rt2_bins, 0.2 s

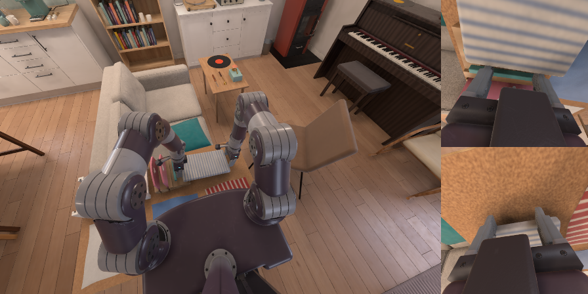R 392 -195 33, -1 17 -99, -100 1 1, 72. L 396 100 81, -1 20 -98, -100 1 1, 72. Base. Camera 8 -22 859, 50 -16 -85, -30 -95 0

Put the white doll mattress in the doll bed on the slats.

0 128 127 135 123 128 128 60 128 128 130 124 127 128 60 128 128 128
